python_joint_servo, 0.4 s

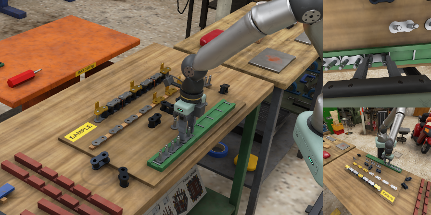R joints -34 39 -43 115 40 42 4, 503 2 50, 0 0 -100, -61 -79 0, 41. Torso joints 543. Camera 727 1237 887, -10 -85 -52, -99 7 8
arm.servo_j([-0.594, 0.680, -0.744, 1.999, 0.696, 0.733, 0.075])
arm.gripper.move(0.041)
torso.move(0.543)

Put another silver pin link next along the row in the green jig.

arm.servo_j([-0.592, 0.682, -0.742, 2.000, 0.698, 0.729, 0.073])
arm.gripper.move(0.056)
